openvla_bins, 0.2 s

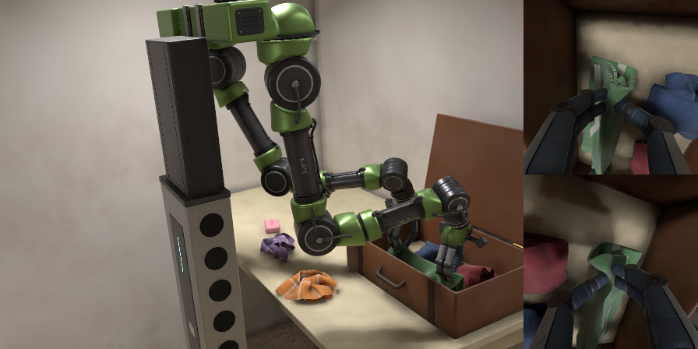R 497 264 1386, -10 97 22, -73 8 -68, 4, tips 0 -12 144, 12 9 146, -12 11 147. L 416 216 1555, -9 97 22, 89 -2 46, 6, tips 0 12 145, 12 -12 146, -12 -12 147. Base. Camera 815, -9 -95 -31

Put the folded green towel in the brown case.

136 134 133 132 130 120 0 128 128 128 128 128 128 128 128 128 136 135 134 132 130 120 0 128 128 128 128 128 128 128 128 128 128 128 128
